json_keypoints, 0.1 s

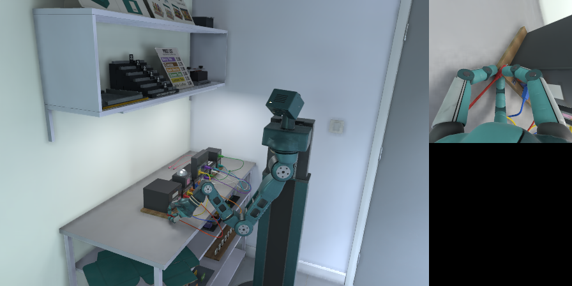R 242 -482 866, -9 -78 -62, -90 -20 39, 12, tips 0 -16 152, 11 6 150, -14 8 152. Base. Camera 1421 218 1671, -88 -36 -30, -39 92 4
{"arm": {"points": [252.9, -388.3, 940.1, 256.1, -478.9, 859.8, 227.0, -485.3, 872.5], "thumb": [0.0, -15.6, 152.3], "index": [10.5, 6.1, 149.5], "middle": [-13.6, 7.9, 152.1]}, "base": [0.0, 0.0, 0.000]}

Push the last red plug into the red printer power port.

{"arm": {"points": [253.8, -384.6, 932.5, 250.9, -479.1, 858.0, 233.0, -482.8, 866.1], "thumb": [0.0, -8.2, 150.3], "index": [6.0, 3.6, 149.2], "middle": [-5.5, 3.8, 149.1]}, "base": [0.1, 0.0, -0.001]}
